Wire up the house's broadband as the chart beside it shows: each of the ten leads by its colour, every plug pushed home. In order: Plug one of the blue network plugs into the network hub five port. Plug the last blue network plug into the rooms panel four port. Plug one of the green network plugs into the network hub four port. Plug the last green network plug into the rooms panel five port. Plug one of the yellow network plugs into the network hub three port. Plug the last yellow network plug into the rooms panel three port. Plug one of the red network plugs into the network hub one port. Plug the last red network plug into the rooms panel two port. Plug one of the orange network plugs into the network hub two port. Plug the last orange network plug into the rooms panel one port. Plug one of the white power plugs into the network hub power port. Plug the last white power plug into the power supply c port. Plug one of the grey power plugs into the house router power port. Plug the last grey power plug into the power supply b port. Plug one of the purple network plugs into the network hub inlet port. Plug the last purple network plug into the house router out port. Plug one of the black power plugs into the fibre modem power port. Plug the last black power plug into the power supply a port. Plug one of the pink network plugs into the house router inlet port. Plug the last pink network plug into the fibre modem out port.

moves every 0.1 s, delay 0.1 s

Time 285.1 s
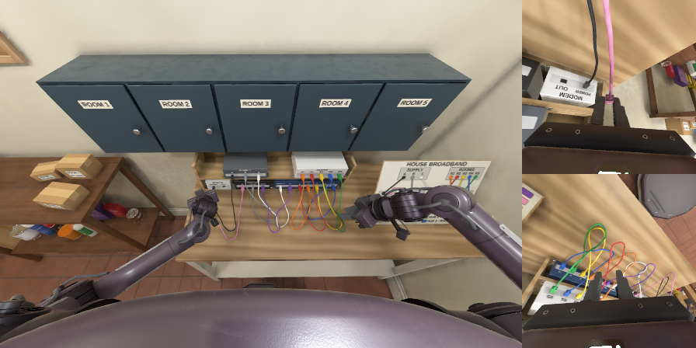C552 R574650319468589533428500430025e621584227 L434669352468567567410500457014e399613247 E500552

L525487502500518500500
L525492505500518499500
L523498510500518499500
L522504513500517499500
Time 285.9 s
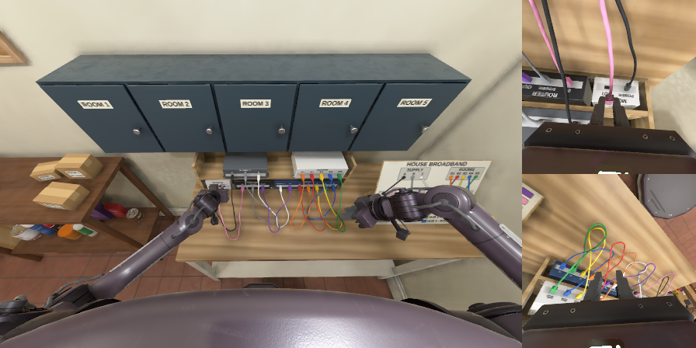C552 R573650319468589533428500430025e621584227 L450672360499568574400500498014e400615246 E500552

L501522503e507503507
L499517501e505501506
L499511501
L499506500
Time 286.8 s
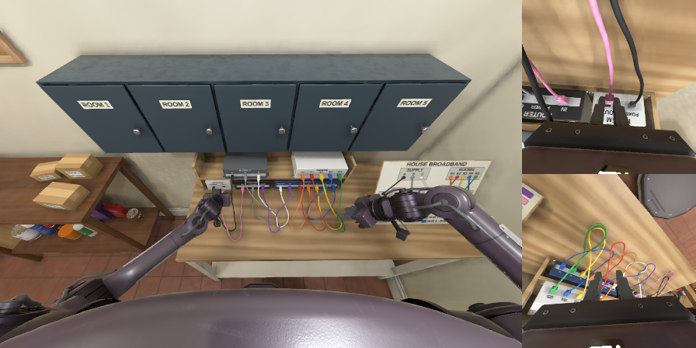C552 R573650319468589533428500430025e621584227 L451682362500568574400500500014e404616249 E500552

L500499509
L499499507500500500500
L499499507
L499499508
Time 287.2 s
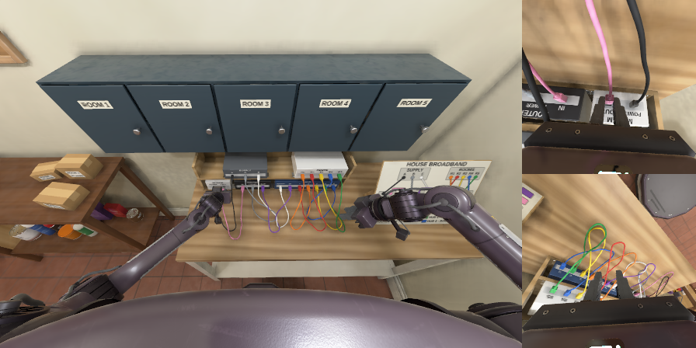C552 R573650319468589533428500430025e621584227 L451682365500568574400501499014e406617251 E500552

L499499508
L500499509
L500499509
L499499510
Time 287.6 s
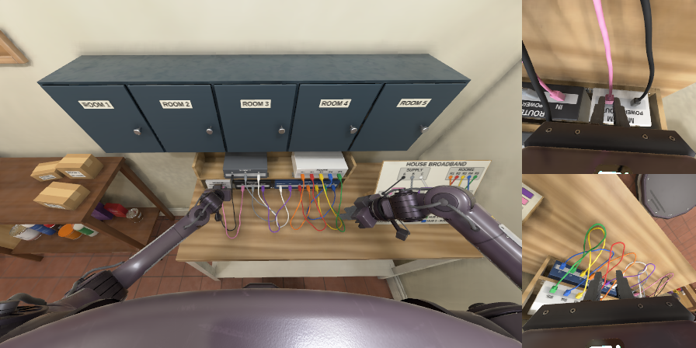C552 R573650320468589533428500430025e621584228 L451682368500568573400500499014e408617254 E500552

L499499509
hold
L499499505
L499499503
hold
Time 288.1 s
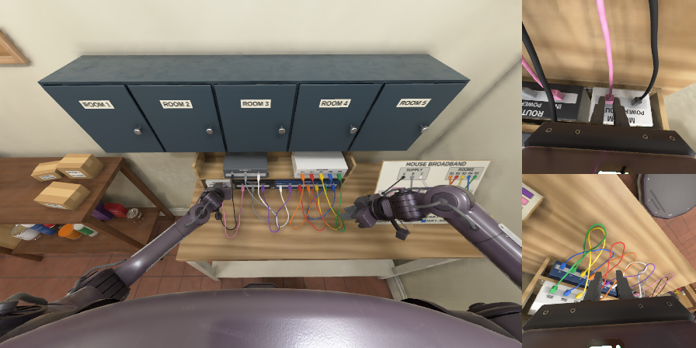C552 R574650320468589533428500430025e621584229 L451682370500568573400500499014e408617255 E500552

hold
hold
L499499501
L499499499500500500515
L500499498500500500511
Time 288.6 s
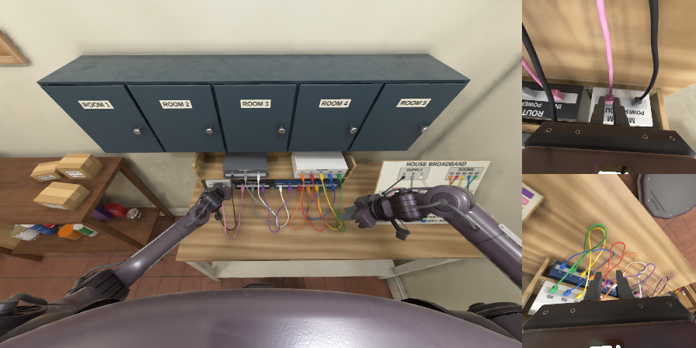C552 R574650320468589533428500430025e621584228 L451682369500568573400500499014e408617254 E500552

hold
hold
hold
hold
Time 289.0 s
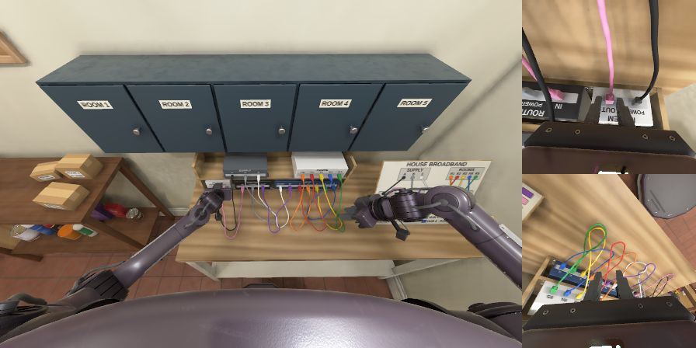C552 R573650319468589532428500430025e621584227 L451682369500568574400500500026e408617253 E500552

hold
hold
L499489488
L499478477
L499470475
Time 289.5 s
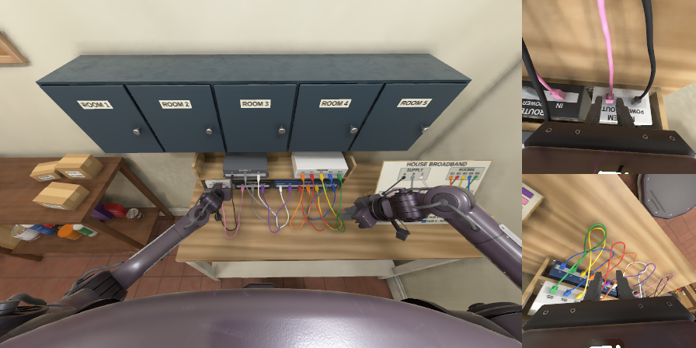C552 R573650319468589532428500430025e621584227 L451680366500568573400500499025e406617252 E500552

L499467479
L500465484e484492491
L500464487e486492494
L499463489e489493494
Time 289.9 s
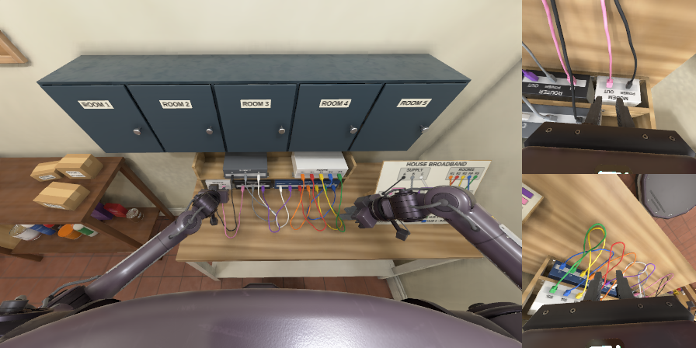C552 R573650320468589533428500430025e621584228 L451664357500568573400500500025e397612245 E500552

L499464490e493495494
L499471487498500500500e496498493
L500482483496500500540
L500498477494500500540
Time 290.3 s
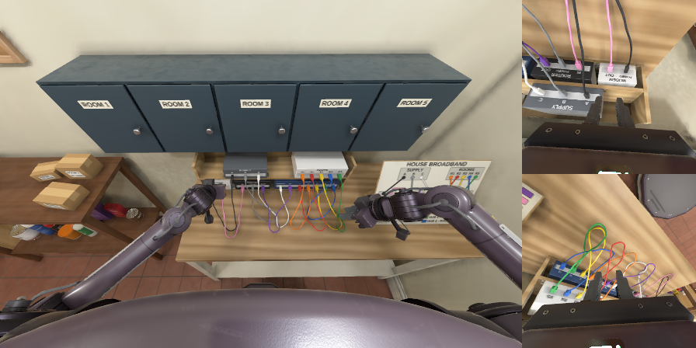C552 R574650319468589533428500430025e621584227 L451652352500569573400500500025e394611242 E500552

L500513471491500499540
L500526464489500499540
L500534461488500500540
L499534464489500500500
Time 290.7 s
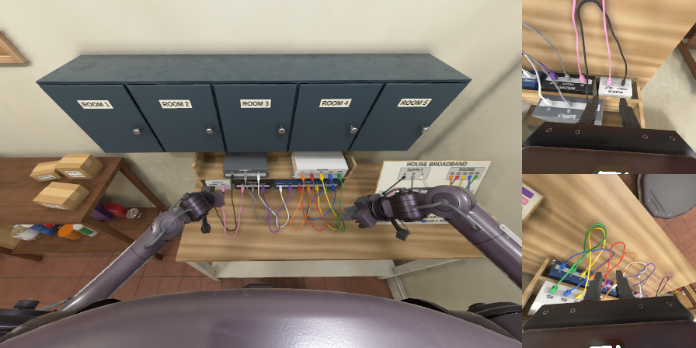C552 R573650319468589533428500430025e621584227 L451656340500577563400501500045e396612234 E500552

L499528470490500500500
L500520478492500500500
L500513485495500500500
L499506492
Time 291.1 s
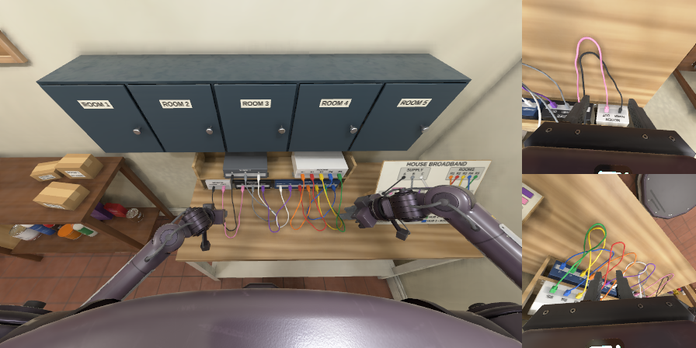C552 R574650320468589533428500430025e621584228 L451668328500586551400501500070e398613227 E500552

hold
hold
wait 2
L500500500
hold
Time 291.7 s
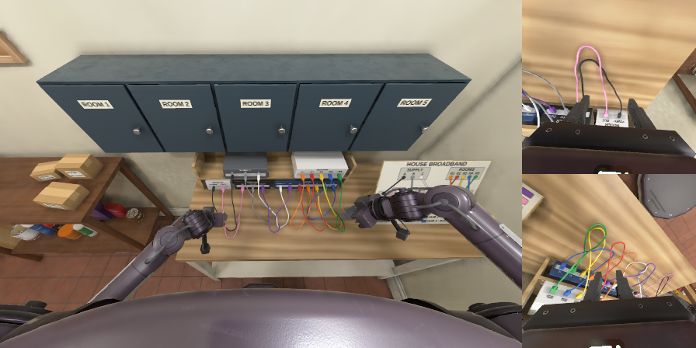C552 R574650320468589533428500430025e621584228 L451670326500587550400501500070e398613226 E500552

hold
L500499499
hold
hold
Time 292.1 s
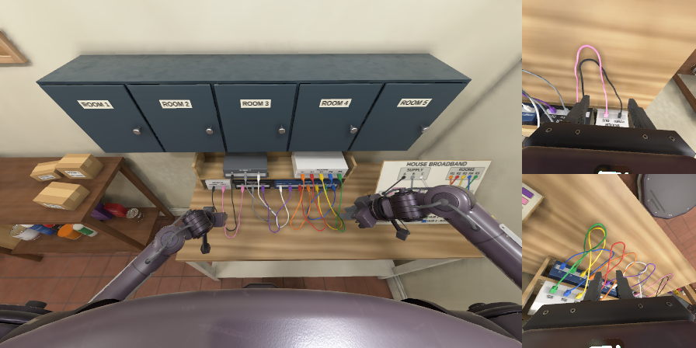C552 R574650320468589533428500430025e621584228 L451670326500587550400501500070e398613226 E500552

hold
hold
hold
hold
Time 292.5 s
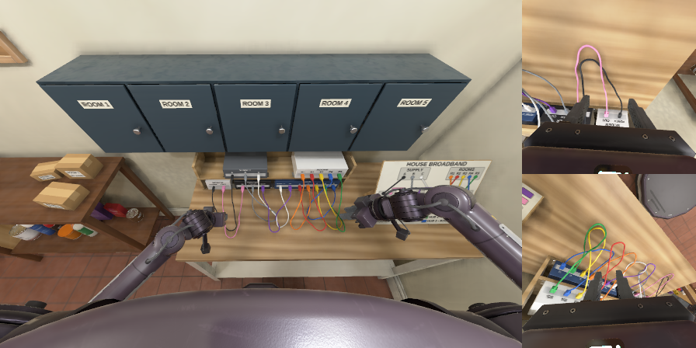C552 R573650320468589533428500430025e621584228 L451670326500587550400501500070e398613226 E500552

done
